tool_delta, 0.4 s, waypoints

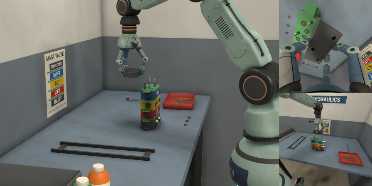R -40 282 1667, 0 100 0, -97 0 23, 50, tips 0 -50 147, 19 16 144, -18 16 144. Base. Camera 505, 0 22 98, 100 0 0

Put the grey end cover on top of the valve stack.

R495460500501500500485t500532493i500479495m500479495 B500500500
